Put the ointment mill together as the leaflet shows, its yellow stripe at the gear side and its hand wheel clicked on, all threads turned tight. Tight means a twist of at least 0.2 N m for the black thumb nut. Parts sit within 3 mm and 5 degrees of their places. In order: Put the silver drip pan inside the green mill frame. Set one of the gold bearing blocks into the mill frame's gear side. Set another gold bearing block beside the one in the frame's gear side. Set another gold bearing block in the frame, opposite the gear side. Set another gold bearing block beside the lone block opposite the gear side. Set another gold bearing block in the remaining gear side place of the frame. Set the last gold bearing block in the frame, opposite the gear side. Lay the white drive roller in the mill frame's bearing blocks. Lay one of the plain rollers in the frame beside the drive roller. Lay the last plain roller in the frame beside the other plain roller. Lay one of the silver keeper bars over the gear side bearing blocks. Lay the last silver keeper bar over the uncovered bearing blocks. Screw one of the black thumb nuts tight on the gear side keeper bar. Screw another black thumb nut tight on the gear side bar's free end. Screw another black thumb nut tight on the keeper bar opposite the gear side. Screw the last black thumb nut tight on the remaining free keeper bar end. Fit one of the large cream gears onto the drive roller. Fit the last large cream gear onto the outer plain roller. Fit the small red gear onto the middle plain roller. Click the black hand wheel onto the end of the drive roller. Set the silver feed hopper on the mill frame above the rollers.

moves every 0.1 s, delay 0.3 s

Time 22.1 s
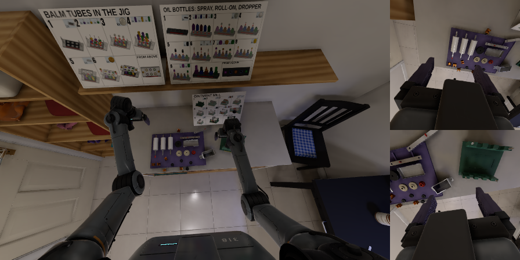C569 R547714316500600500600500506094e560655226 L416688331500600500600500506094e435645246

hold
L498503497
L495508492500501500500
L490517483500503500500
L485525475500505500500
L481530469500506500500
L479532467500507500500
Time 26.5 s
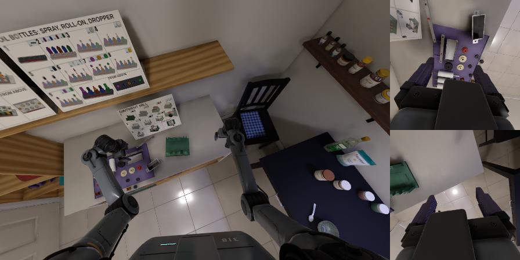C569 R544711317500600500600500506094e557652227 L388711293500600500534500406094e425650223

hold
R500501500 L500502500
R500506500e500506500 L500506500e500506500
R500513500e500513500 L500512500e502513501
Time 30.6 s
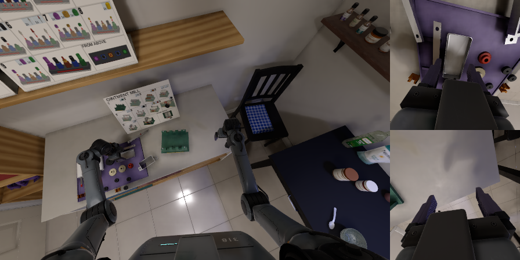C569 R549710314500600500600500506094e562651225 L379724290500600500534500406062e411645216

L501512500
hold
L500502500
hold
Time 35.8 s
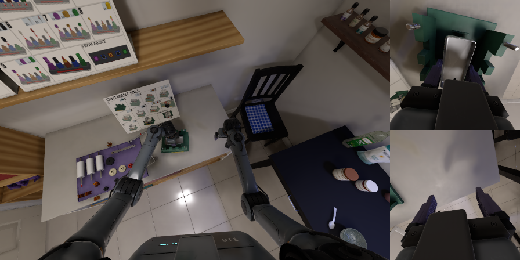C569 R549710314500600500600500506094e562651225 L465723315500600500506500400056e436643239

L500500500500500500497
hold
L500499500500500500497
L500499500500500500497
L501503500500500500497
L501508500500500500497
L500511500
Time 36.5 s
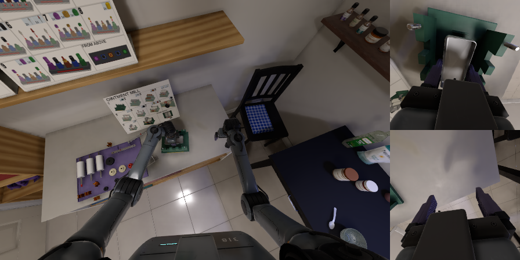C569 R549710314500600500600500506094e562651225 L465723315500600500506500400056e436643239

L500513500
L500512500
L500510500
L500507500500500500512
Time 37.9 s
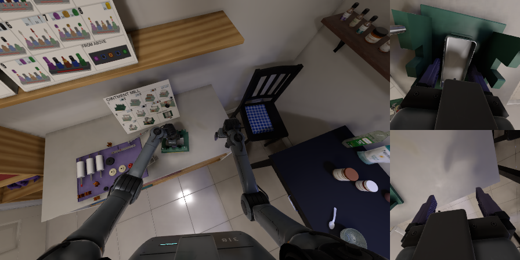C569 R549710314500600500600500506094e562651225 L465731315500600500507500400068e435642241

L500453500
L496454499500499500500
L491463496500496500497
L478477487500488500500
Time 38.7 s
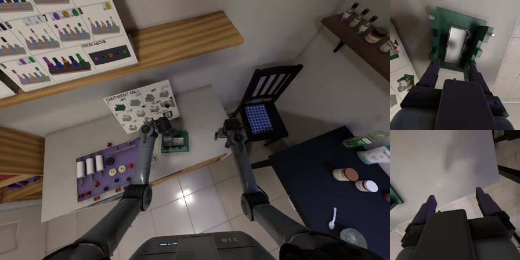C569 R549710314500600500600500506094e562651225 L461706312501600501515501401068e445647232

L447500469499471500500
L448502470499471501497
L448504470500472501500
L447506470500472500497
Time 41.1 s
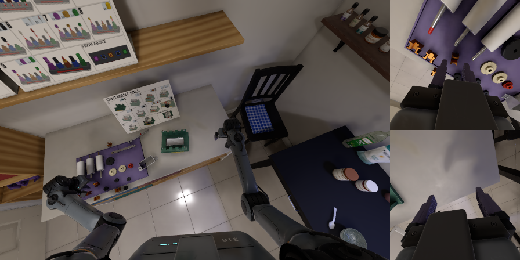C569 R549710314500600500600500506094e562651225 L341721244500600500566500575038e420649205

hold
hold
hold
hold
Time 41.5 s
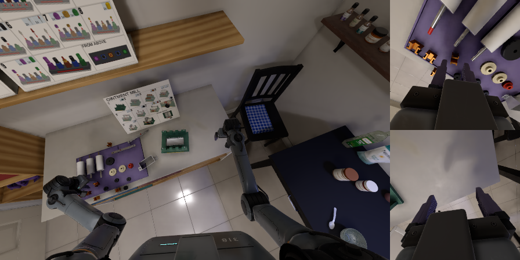C569 R549710314500600500600500506094e562651225 L341721244500600500566500576038e420649205

L500508499500501500500
L500515499500502500500
L500517499500502500500
L500516500
L500515500
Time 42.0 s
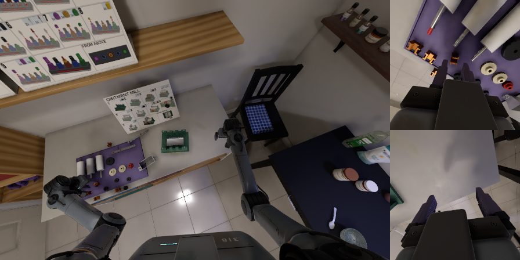C569 R549710314500600500600500506094e562651225 L341722244500600500566500575035e419649205

L500512500
L500507499
hold
hold
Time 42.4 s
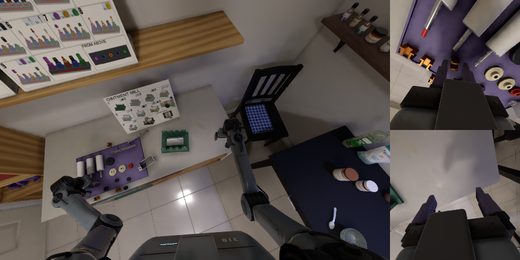C569 R549710314500600500600500506094e562651225 L341729244500600500567500574035e417649204

L500500500500500500465
hold
hold
hold
hold
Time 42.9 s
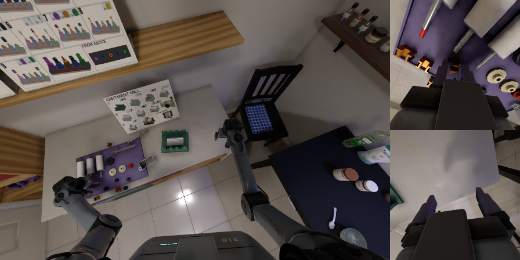C569 R549710314500600500600500506094e562651225 L341731243500600500567500574035e416648204

hold
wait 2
L500492501
L501482501
L506471503500499500500
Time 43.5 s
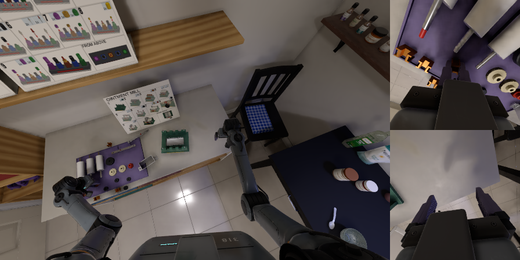C569 R549710314500600500600500506094e562651225 L341731243500600500567500574019e416648204

L514464507500498500500
L528470514500495500500
L541480521499492499500
L550487524499490499500
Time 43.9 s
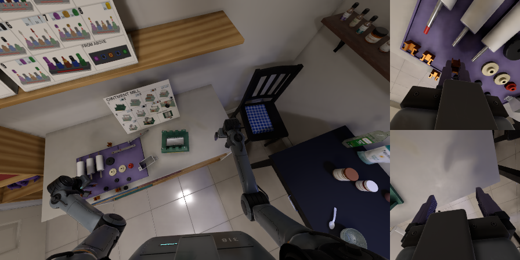C569 R549710314500600500600500506094e562651225 L343722244499600500567500575019e420649204

L552490525500489500500
L553492525500489500500
L553492526500489499500
L553492526501489499500
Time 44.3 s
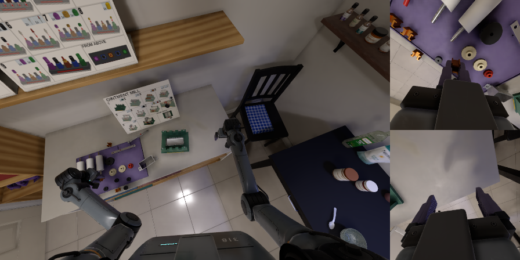C569 R549710314500600500600500506094e562651225 L361713253500600500557501582019e434652205

L553492526501490500500
L553492525500490500500
L552492525500490500500
L552491526500489499500
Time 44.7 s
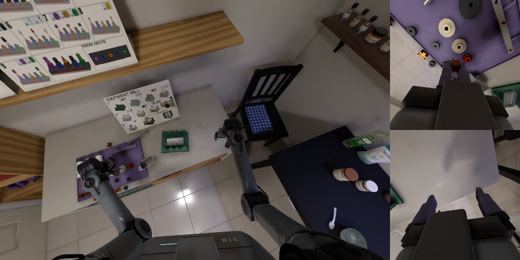C569 R549710314500600500600500506094e562651225 L384709264500600500542500591019e445652199

L553491526500489499500e498501499
L553492526500490500500e495501503
L552492525500490500500
L553493526500489499500
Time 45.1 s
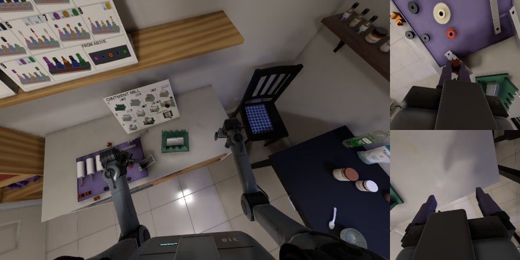C569 R549710314500600500600500506094e562651225 L408706276500600500527500596019e446652193

L553496527501489499500
L553498526501489500500
L551500525500490500500
L544502522500491499500
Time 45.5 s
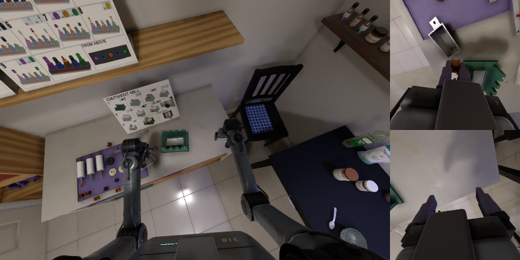C569 R549710314500600500600500506094e562651225 L432702287500600500511500599019e442652196

L535505517500493499500
L520513509500496500500
L508519504
L501516501
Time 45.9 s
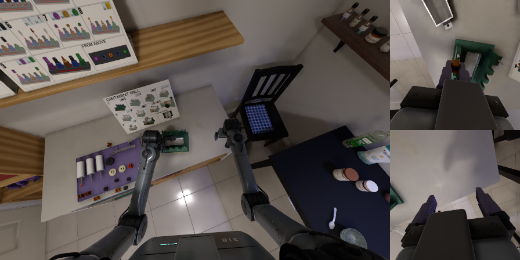C569 R549710314500600500600500506094e562651225 L452703297500600500496500600019e441652206

L500510500
L500505500
hold
hold
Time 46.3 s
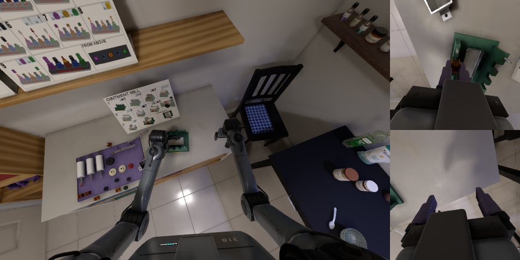C569 R549710314500600500600500506094e562651225 L456710299500600500494500600019e442652210

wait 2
L499502500
L499505500500500499500
L500506499
L501506499
L500504500
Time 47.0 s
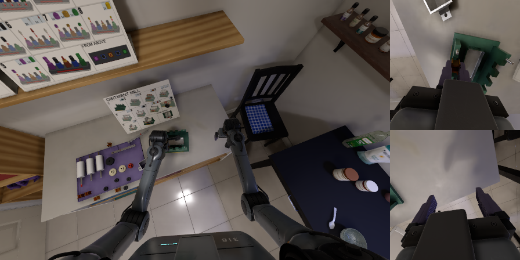C569 R549710314500600500600500506094e562651225 L456711299500600500494500600019e442652209

hold
hold
hold
L500505500
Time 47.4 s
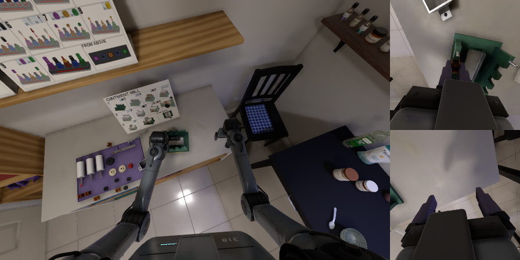C569 R549710314500600500600500506094e562651225 L456713298500600500494500600019e443652209

L500510500
L500512500
L500512500500500500513
L500507500
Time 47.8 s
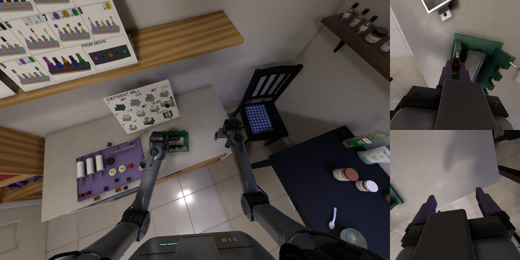C569 R549710314500600500600500506094e562651225 L456715298501600500494500600019e443652209

hold
hold
hold
hold
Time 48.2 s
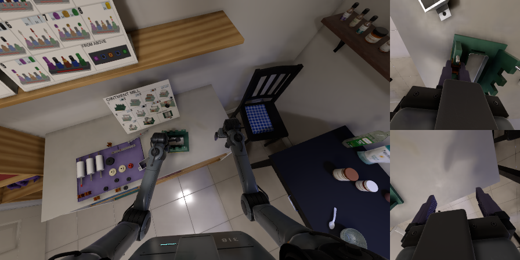C569 R549710314500600500600500506094e562651225 L456719298501600499494501600020e444652210

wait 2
L500492500
L500482500
L497473499
L492469496500499500504
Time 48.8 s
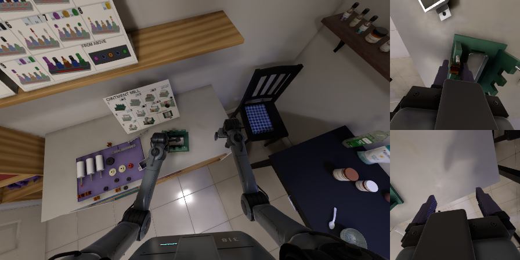C569 R549710314500600500600500506094e562651225 L456718298501600499494501600032e444652210

L480477489500498500500
L467489482500498500500
L456496475500498500500
L449499472500497500500
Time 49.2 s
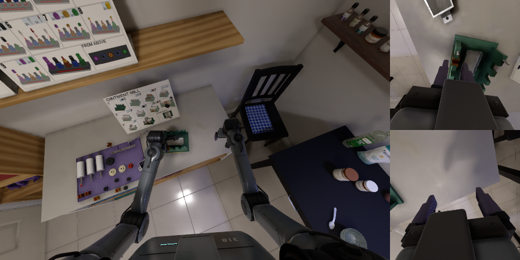C569 R549710314500600500600500506094e562651225 L453707297501600500493500600032e442652208

L447501471500496501500
L447503471500497501500
L447505471499497500500
L447506471499497500500
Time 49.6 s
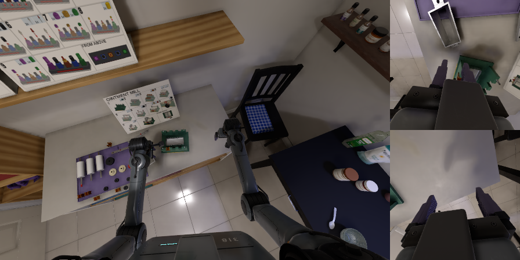C569 R549710314500600500600500506094e562651225 L433705286501600500489500599036e441652197

L447506472500497501500
L447507471500496501500
L447507471500496501500
L448507472500497500500
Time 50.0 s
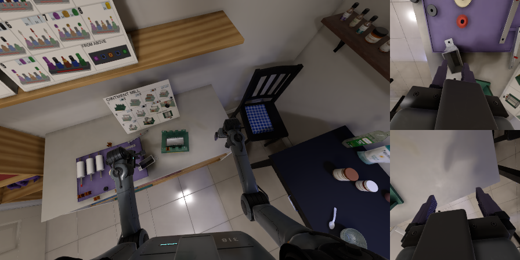C569 R549710314500600500600500506094e562651225 L410707273501600500484500599036e445652191

L447506472500497500500
L447507472500497501500
L446507472500497501500
L447506472499497501500
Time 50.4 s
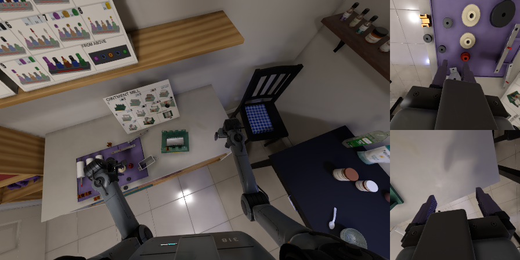C569 R549710314500600500600500506094e562651225 L387710260501600500479500598036e448652193

L447506472499497501500
L446506471500496500500
L446506471500496500500
L448506472500497501500
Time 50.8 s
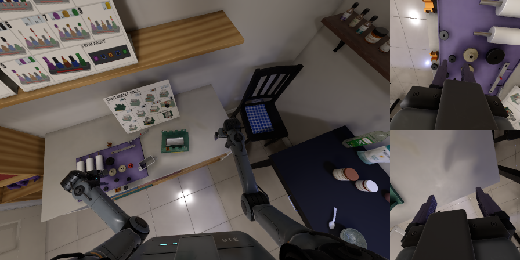C569 R549710314500600500600500506094e562651225 L363713248500600500475500597036e442652201

L453506475500497501500
L461506479
L475508487500499500500
L489510494
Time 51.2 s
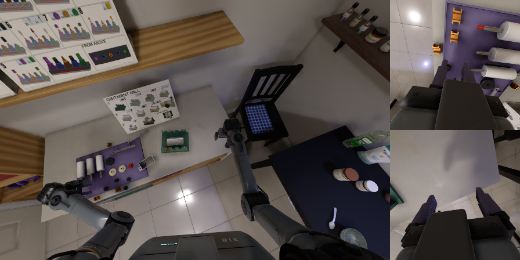C569 R549710314500600500600500506094e562651225 L340716235500600500469500595036e427651206

L498508498
L500503499
hold
hold
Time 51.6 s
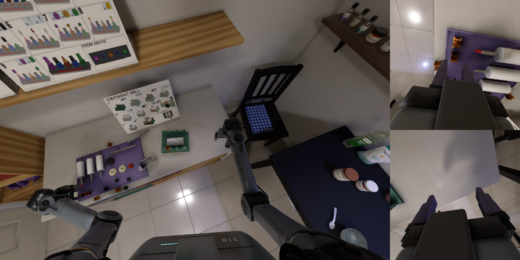C569 R549710314500600500600500506094e562651225 L331720230501600500468500595036e417648208

L500507499500498501500e498500495
L500515499e496499495
L500518498500498500500e495499499
L499517500
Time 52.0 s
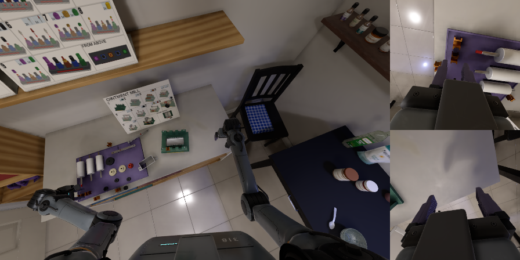C569 R549710314500600500600500506094e562651225 L331720230500600500468500595036e417648207

L500515501
L500512500
L500507500
hold
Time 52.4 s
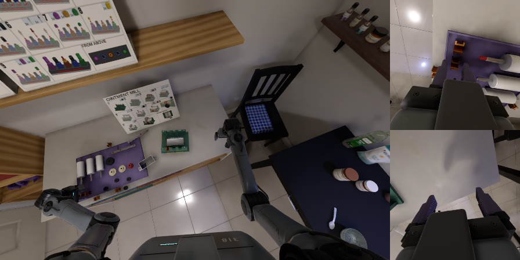C569 R549710314500600500600500506094e562651225 L331728230500600500465500594036e415648206

hold
L501500500500500500465
hold
hold
hold
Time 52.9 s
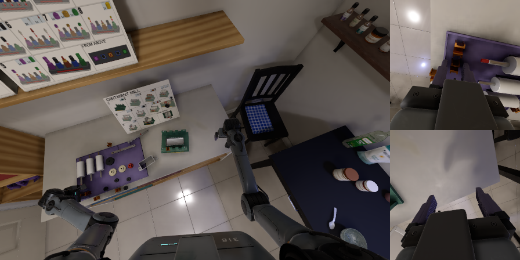C569 R549710314500600500600500506094e562651225 L330730230500600500465500594036e414647206

hold
hold
hold
hold
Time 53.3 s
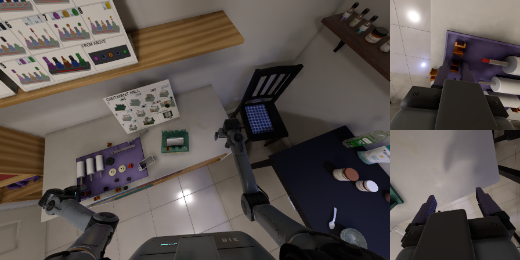C569 R549710314500600500600500506094e562651225 L331730230500600500465500594024e414648206

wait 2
L499492500
L500482501
L505471503
L514465507500501500500
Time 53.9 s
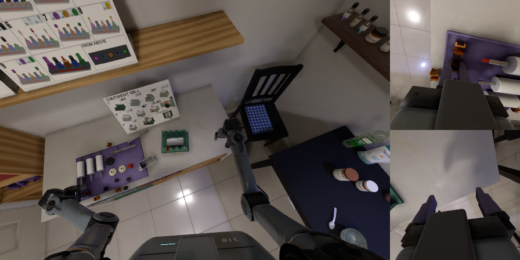C569 R549710314500600500600500506094e562651225 L331730230500600500465500594018e414648206

L528471514499502500500
L540480520499503500500
L548488524500503499500
L551492526500503499500
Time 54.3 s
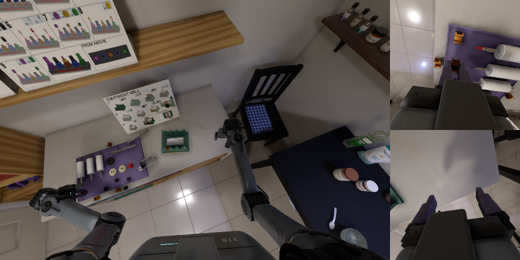C569 R549710314500600500600500506094e562651225 L335717232499600500466499594018e420649206

L552493528500503499500
L553493527500503500500
L552493527500503500500
L552493527500503499500
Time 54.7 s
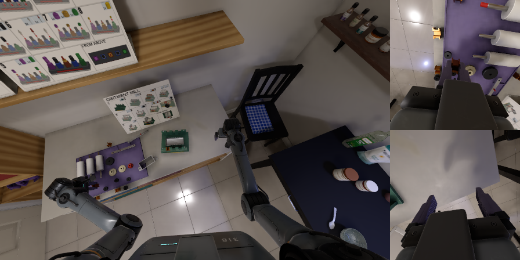C569 R549710314500600500600500506094e562651225 L356712243500600499471500596018e435652203

L552493527501503499500
L551493527501503500500
L552493527500504500500
L551493527500504499500
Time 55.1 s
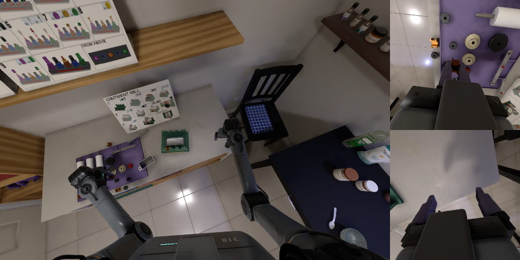C569 R549710314500600500600500506094e562651225 L379708255500600500475500597018e446652196

L551493527500503499500
L551493528500503500500
L551493527500503500500
L551493527500503499500e493501508
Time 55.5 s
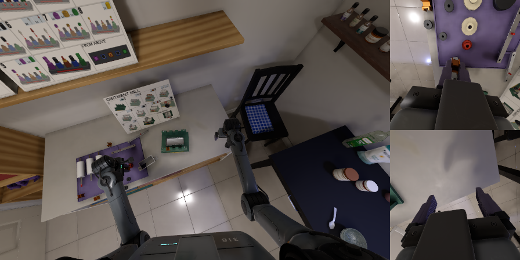C569 R549710314500600500600500506094e562651225 L402705266500600500480500598018e448651189

L551494528501503499500e494502514
L552495528501504500500e493502518
L551496527500504500500e494502523
L551498527500503499500
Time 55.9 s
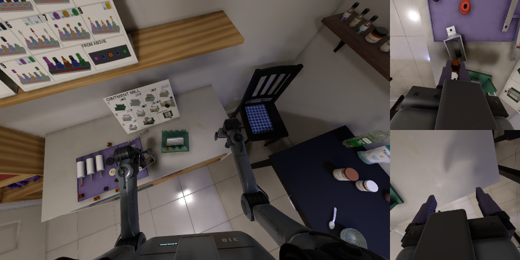C569 R549710314500600500600500506094e562651225 L425702278500600500485500599018e443652189

L551500528500503499500
L550501527500503500500
L543503523500503500500
L533505517
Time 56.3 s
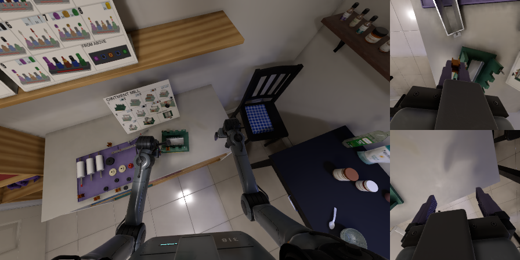C569 R549710314500600500600500506094e562651225 L448701290500600500490500599018e440652198

L519512510
L507519504
L501517501
L500510500
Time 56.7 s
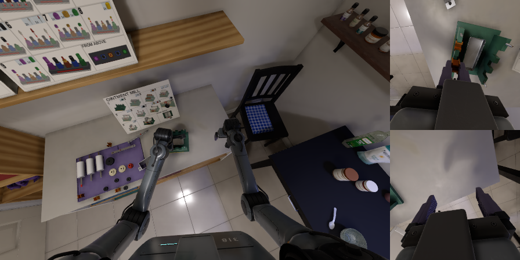C569 R549710314500600500600500506094e562651225 L465703299500600500493500600018e443652210

L500504500
hold
hold
hold
